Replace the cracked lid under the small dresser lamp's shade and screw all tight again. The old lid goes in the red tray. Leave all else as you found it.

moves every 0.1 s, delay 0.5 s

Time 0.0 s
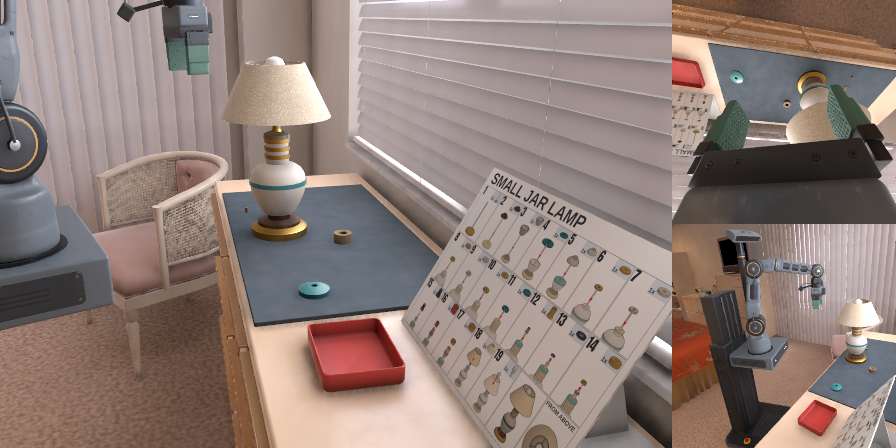C519 R431528536500600500447500585094e383467467

hold
B500500503
B500500512
B500500524
B500500536
B500500547
R499500501 B500500556
B500500563
B500500570
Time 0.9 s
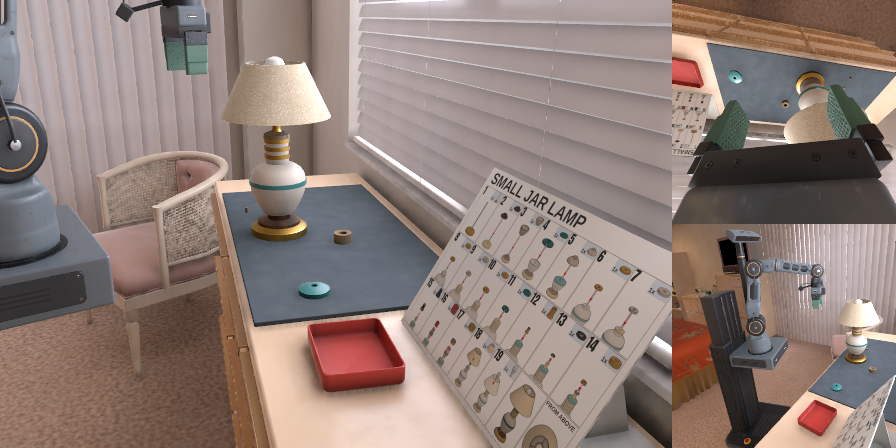C519 R429528538500600500444500583094e382467468

B500500574
B500500578
B500500579
B500500578
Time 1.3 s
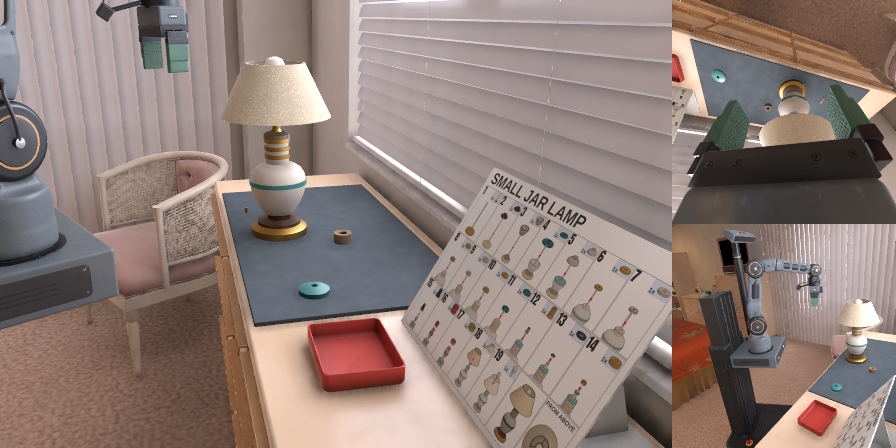C519 R414528547500600500432500573094e379467471

B500500577
B500500572
B500500565
B500500558
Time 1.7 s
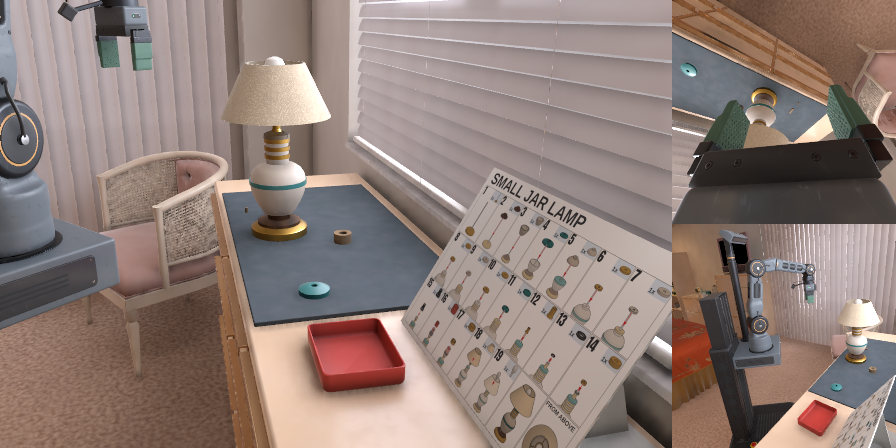C519 R391528556500600500417500556094e375467474

B500500550
B500500540
R501500500 B500500528
B500500516
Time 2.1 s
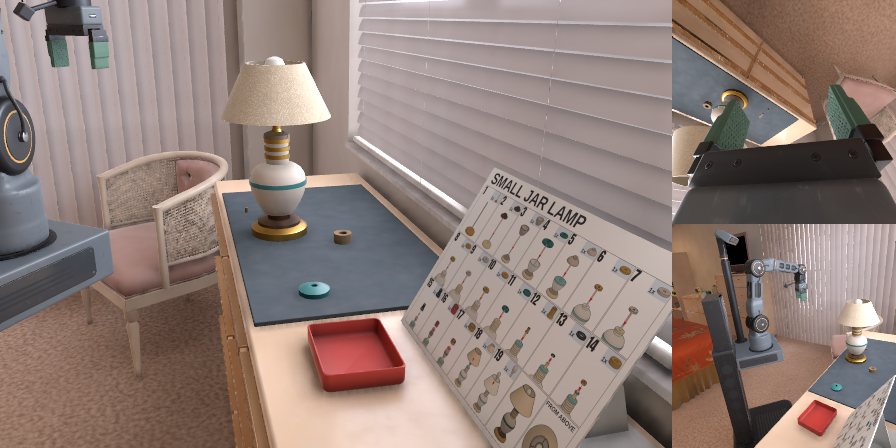C519 R367528559500600500407500536094e370467475

R501500500 B502500507
B509500510
B522500522
B535501537
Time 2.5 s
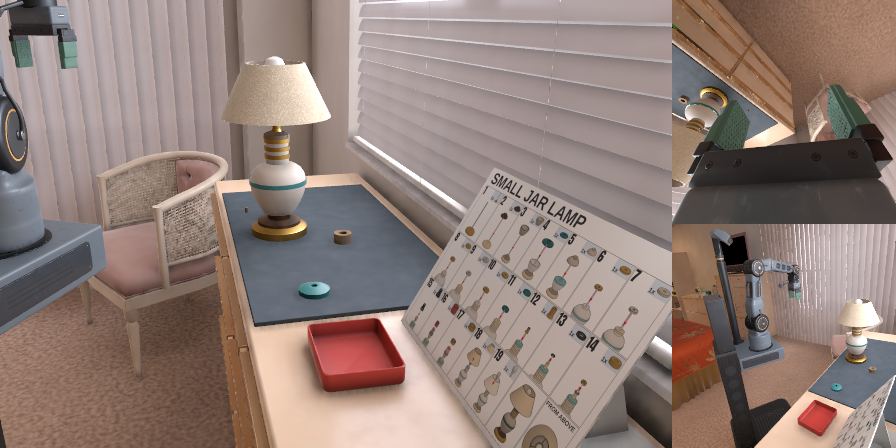C519 R354528559500600500403500524094e367467476

B547502549
R499500501 B555503557
B559503560
B562504562
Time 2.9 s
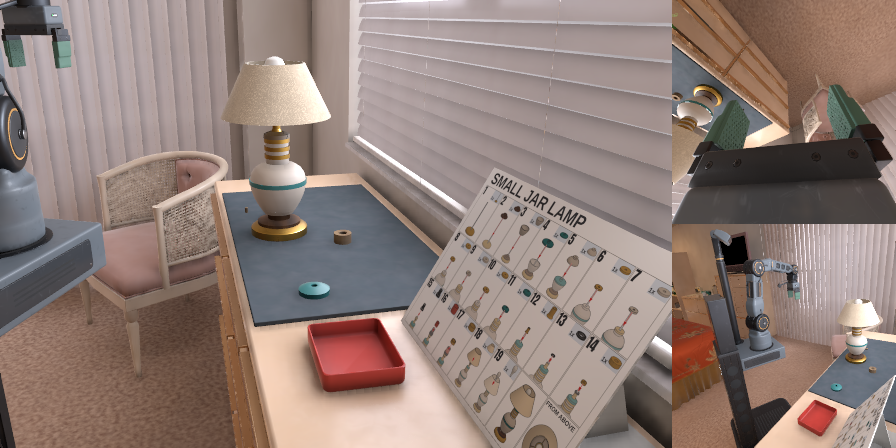C519 R351528562500600501402500520094e367467480

B560503561
B553503554
B545502545
B534501534
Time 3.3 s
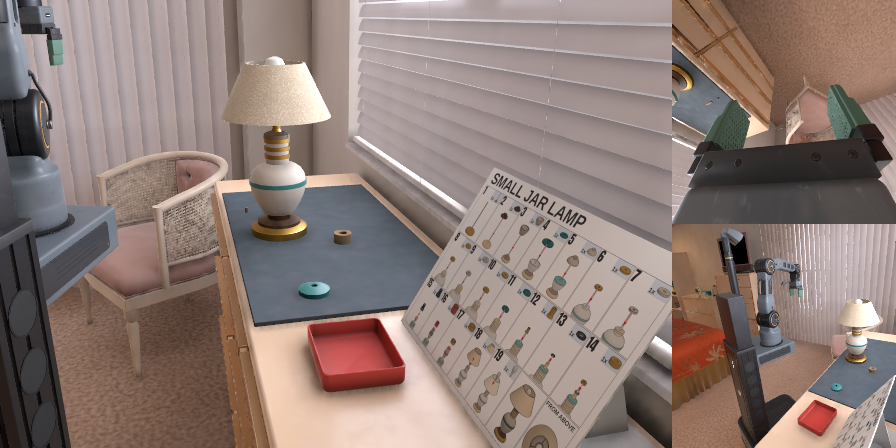C519 R339528578500600500400500507094e366467496

B522501520
R501500499
R502499498
hold
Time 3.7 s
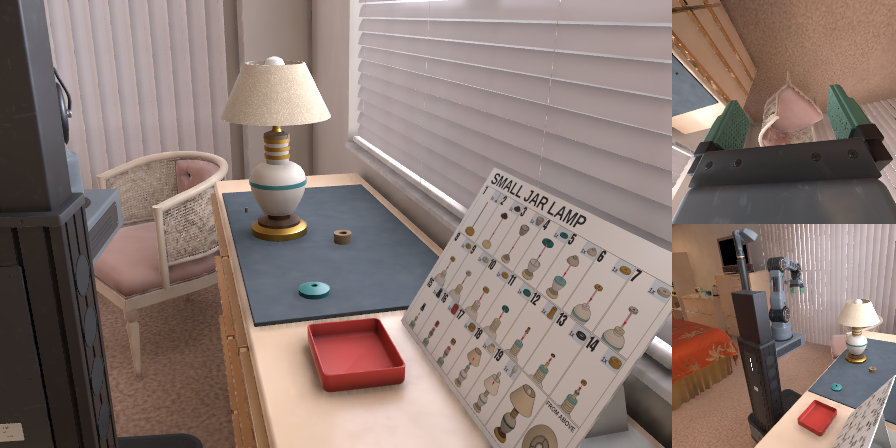C519 R319528598500600500401500487094e360467525

hold
hold
R500500500
hold
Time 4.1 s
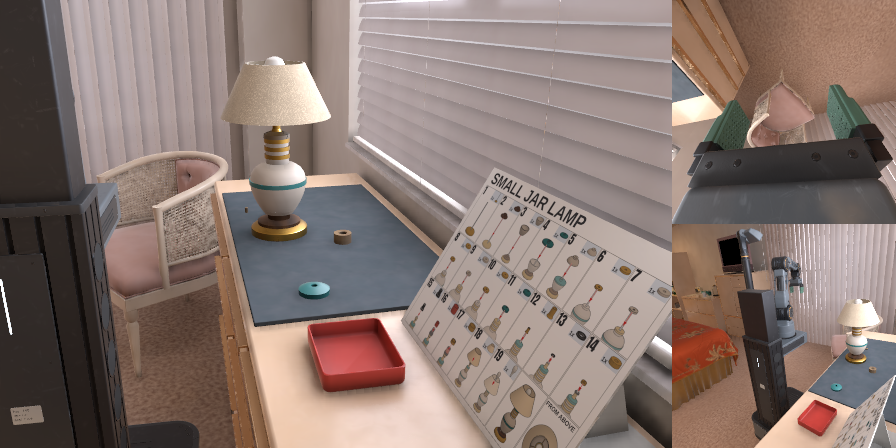C519 R315528601500600500401500484094e359467530

hold
hold
R507498500500502500462
R515496499500505500500
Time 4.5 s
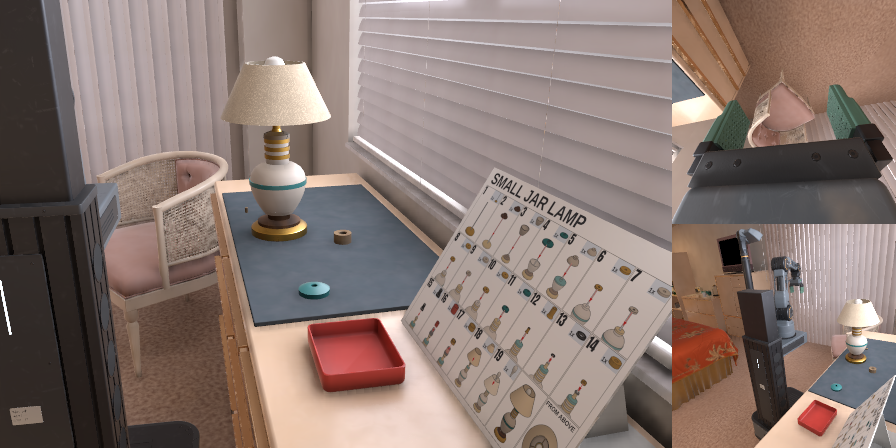C519 R315528601500600500401500484094e359467530

R526492498500511500500
R536490498500517500500
R547487498500525500500
R555484498500532500500
R559483497500539500500
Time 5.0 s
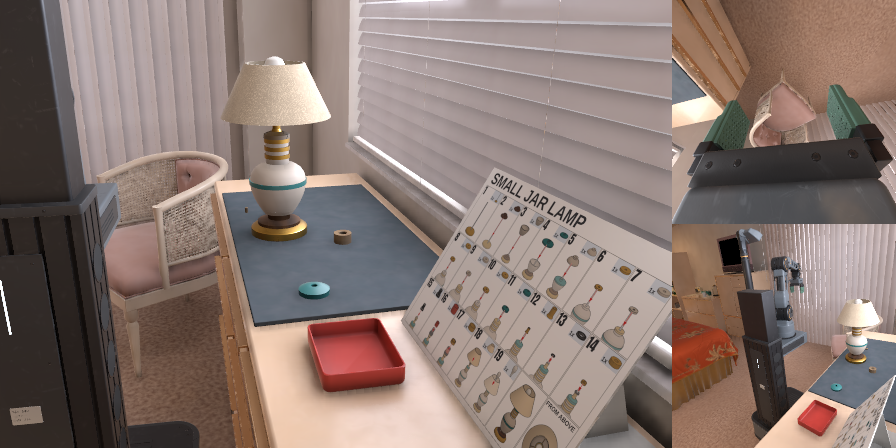C519 R318527601500600500401500487088e360467528

R560483497500544499500
R561484496499549499500
R559484496499551499500
R556486497500552499500
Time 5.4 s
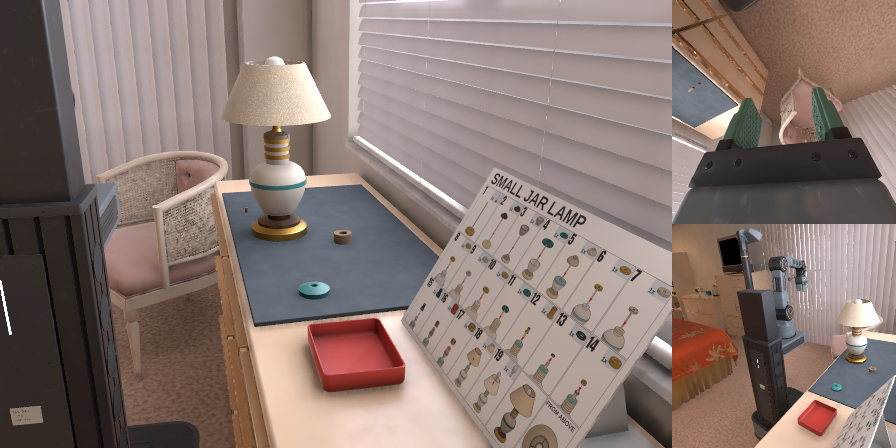C519 R337522600499600500403499523056e365466520

R555487497500552499500
R554489496499552499500
R554490496499552499500
R553491496500552499500
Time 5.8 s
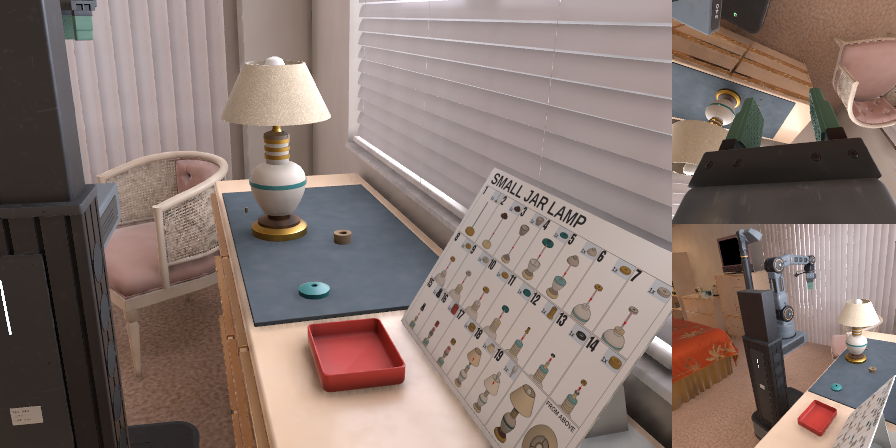C519 R363515598499600500441499581056e364467513

R553492496500552499500
R554493496500553499500
R556495495499553499500
R557496495499552499500
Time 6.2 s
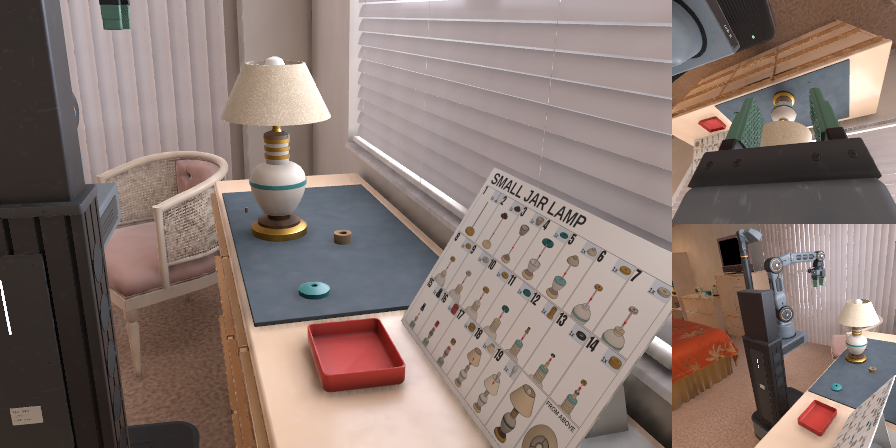C519 R386510596499600500515500599056e362467515

R558498495500552499500
R561500495500552499500
R562502494500549500500
R563505494500545500500
